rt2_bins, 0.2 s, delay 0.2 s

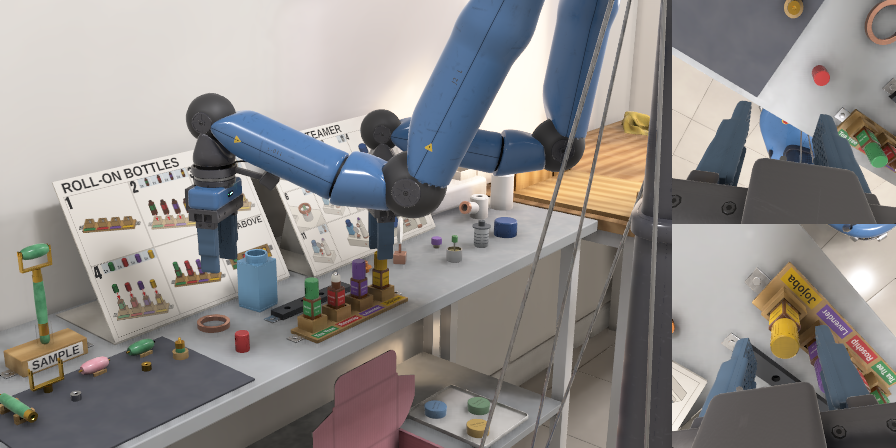R 401 -56 108, 0 0 -100, -62 78 0, 52. L 523 297 186, 0 0 -100, 14 -99 0, 54. Base. Camera -252 1427 681, 43 -85 -31, -90 -45 -1

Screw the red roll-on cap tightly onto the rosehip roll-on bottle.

0 144 113 132 127 129 130 114 130 111 96 129 127 184 109 128 128 128
